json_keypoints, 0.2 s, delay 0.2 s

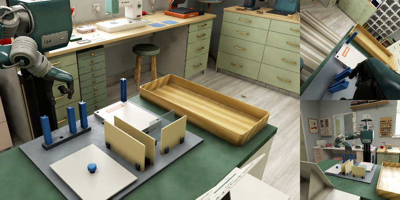R 413 -181 180, 1 0 -100, 9 100 0, 30, tips 15 16 124, 15 78 125, 7 43 74, -10 40 66, -21 39 60. Base. Camera 1194 -665 650, -55 69 -47, 77 63 3
{"arm": {"points": [411.4, -180.7, 299.5, 410.7, -205.9, 179.6, 414.9, -156.5, 179.4], "thumb": [15.0, 15.7, 124.5], "index": [15.2, 77.7, 125.1], "middle": [6.7, 43.1, 74.4], "ring": [-9.9, 40.1, 65.8], "little": [-21.1, 38.8, 59.6]}, "base": [0.0, 0.0, 0.000]}

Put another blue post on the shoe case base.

{"arm": {"points": [413.6, -256.7, 286.9, 412.5, -282.5, 167.1, 416.8, -233.1, 166.7], "thumb": [15.1, 15.4, 124.4], "index": [15.2, 76.9, 125.9], "middle": [6.7, 43.1, 74.6], "ring": [-10.0, 40.2, 65.1], "little": [-20.8, 38.8, 59.7]}}
